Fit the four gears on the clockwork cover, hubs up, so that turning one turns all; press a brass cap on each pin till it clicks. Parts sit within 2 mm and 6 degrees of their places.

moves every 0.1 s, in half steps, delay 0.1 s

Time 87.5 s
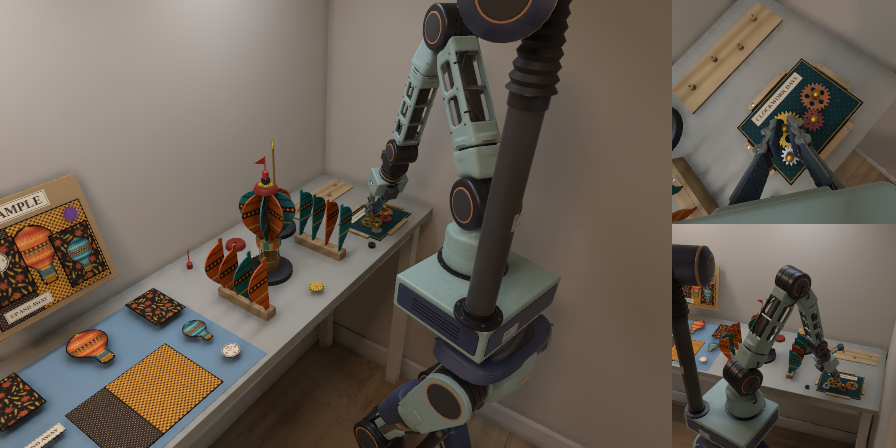C531 R533687582482587545593500537014e560545519

R500502500
R498504499
R500506500
R500506500
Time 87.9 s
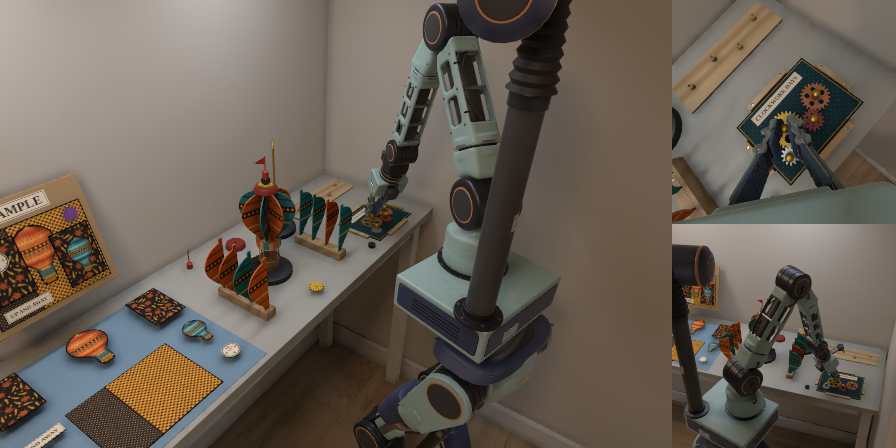C531 R533688582482587545593500537014e559546519

R500508500
R500510500
hold
hold
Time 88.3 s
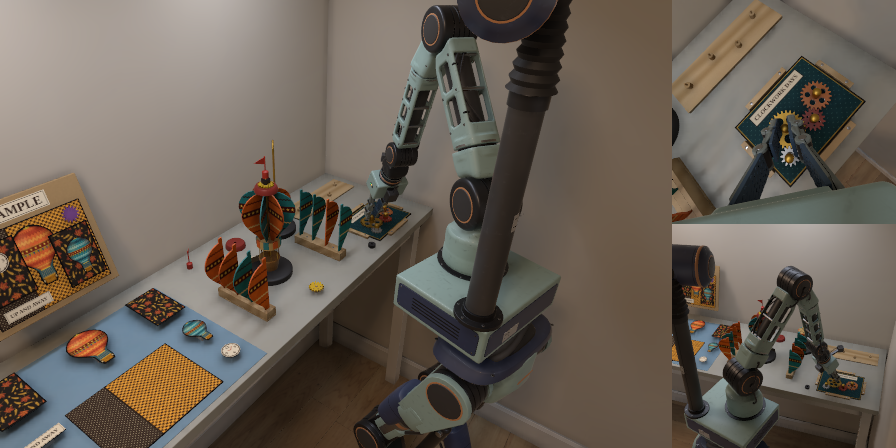C531 R533690582482587545593500537014e559547521

R500502500
hold
R500502500500500500510
R500502500500500500507
R500500500
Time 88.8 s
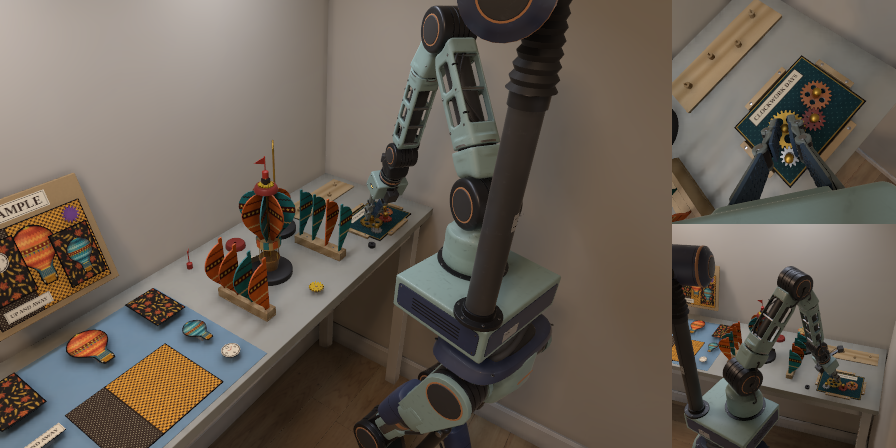C531 R533690582482587545593500537017e559547521

hold
R500496500
R499486504
R498476506
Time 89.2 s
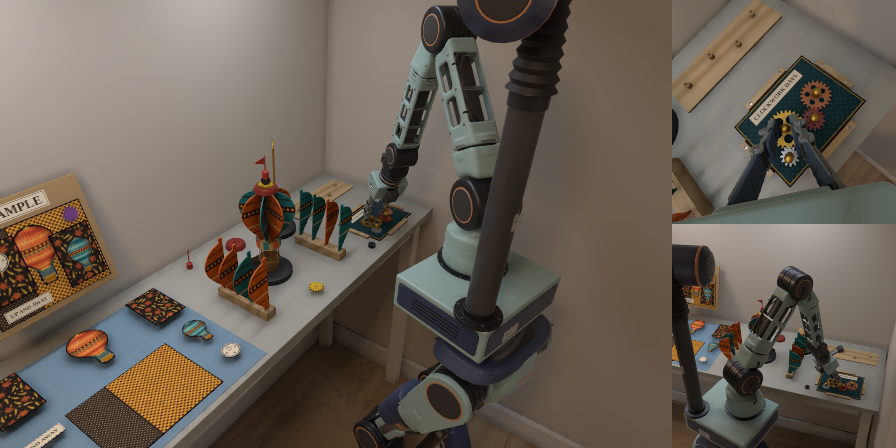C531 R533689582482587545593500537021e559547521

R498482506
hold
hold
R500500500500500500479
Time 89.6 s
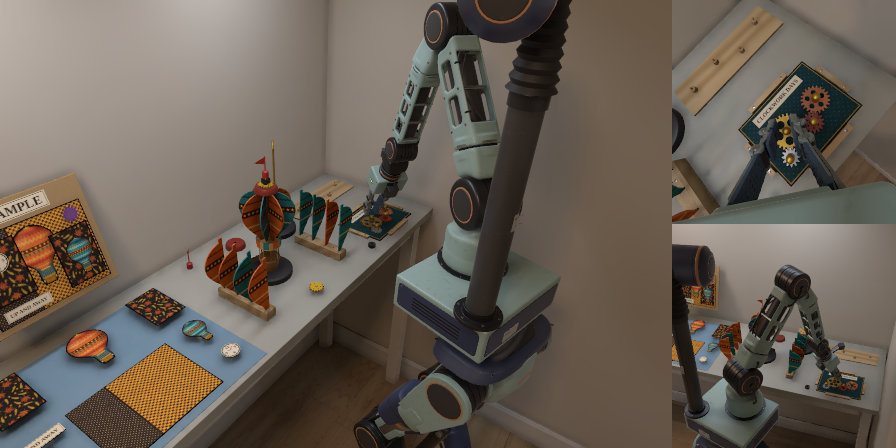C531 R533686583482587545593500537021e560545518

hold
hold
hold
hold
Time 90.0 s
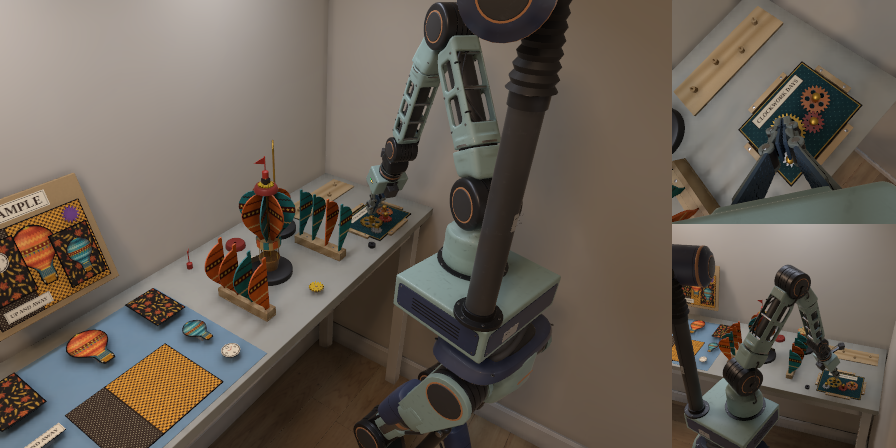C531 R533686583482587545593500537000e560545518

hold
R500502500
R501506498
R501512498
R499514497
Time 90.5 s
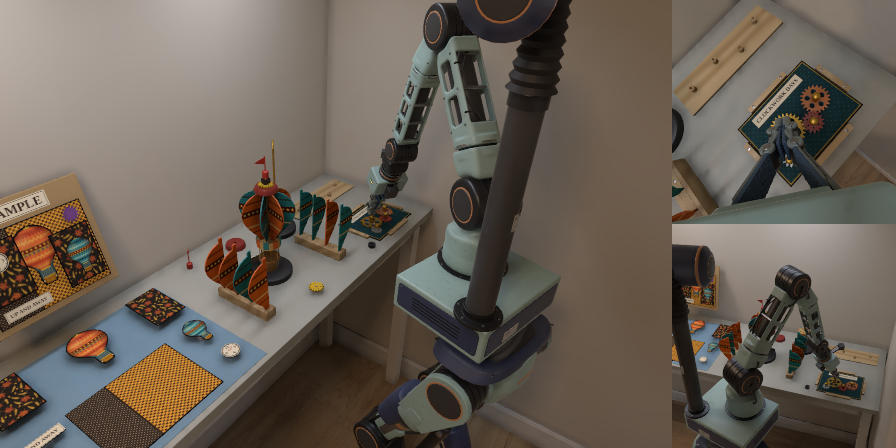C531 R533687583482587545593500537000e560545519

R501516496
R501522496
R502528494
hold
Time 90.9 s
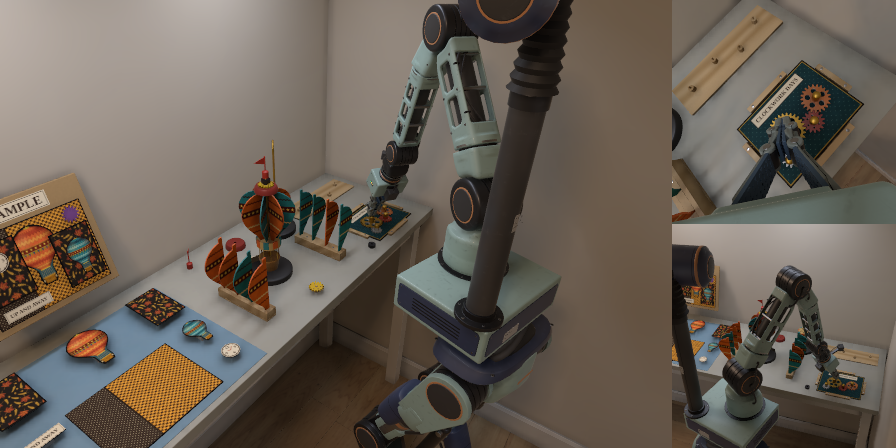C531 R533688583481587546593500537000e559546520

hold
R501506496
R501484496496500499540
R501456498498500499540
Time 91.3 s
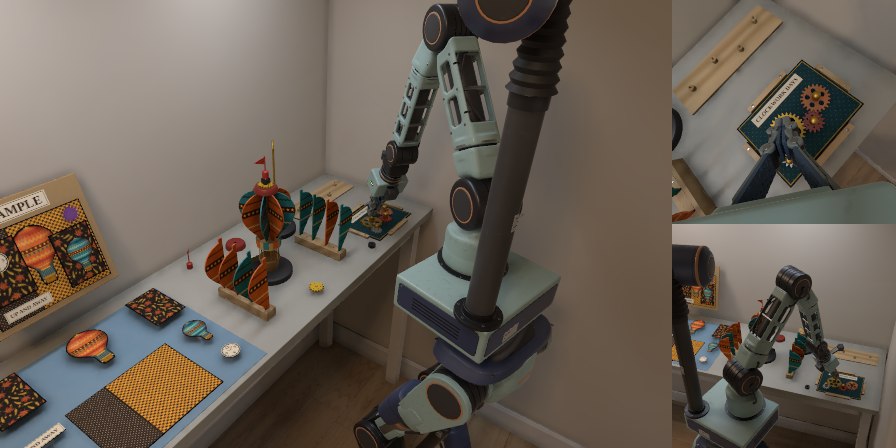C531 R533687582482587545593500537000e560546520

R499430502500500500540
R499420502498500499540
R499418502500500500540
R500432500500500500534
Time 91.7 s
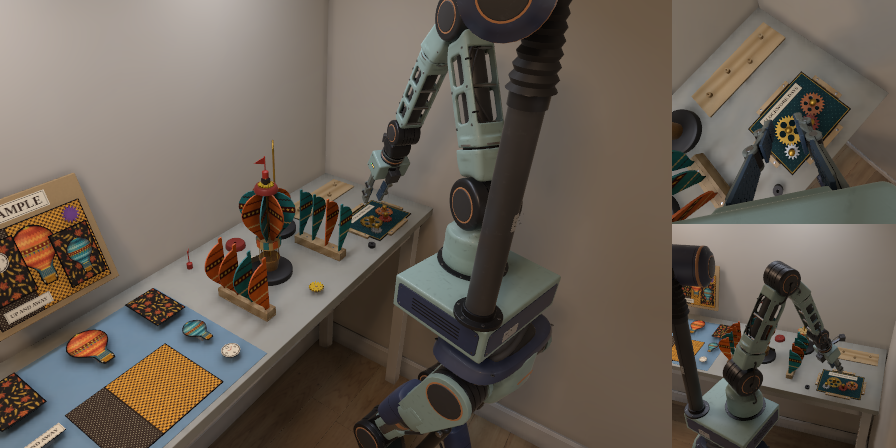C531 R533672582482587545593500537043e563539508

R500454500
R499478502
R500494500
hold
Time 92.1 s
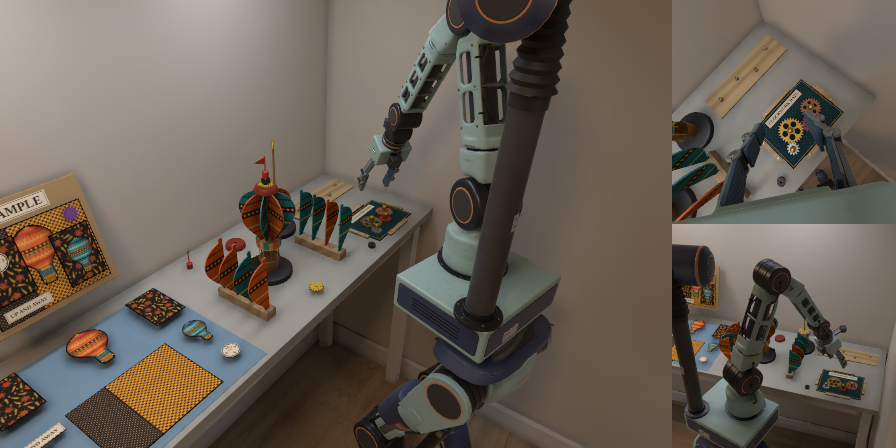C531 R533664582482588545593500537070e566534499

hold
hold
hold
hold
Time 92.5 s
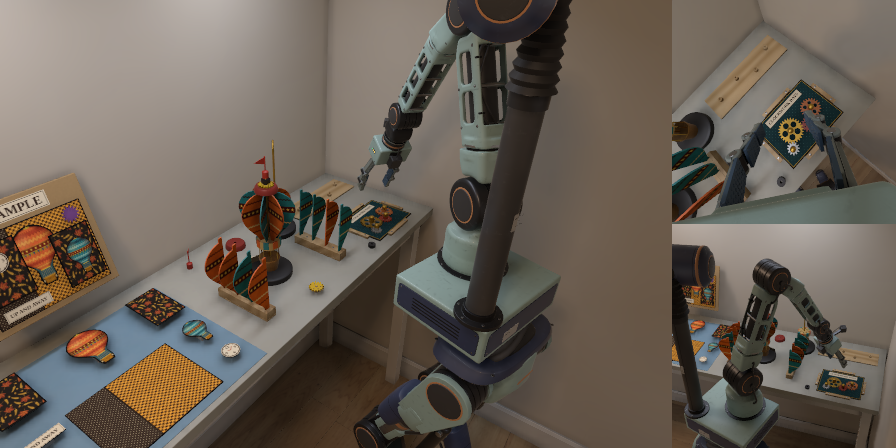C531 R533664582482587545593500537070e566534499

hold
hold
hold
hold
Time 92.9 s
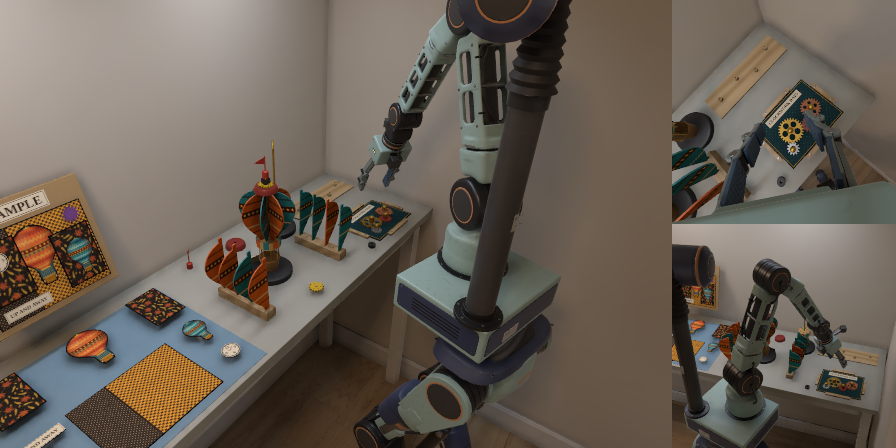C531 R533664582482587545593500537070e566534499

done
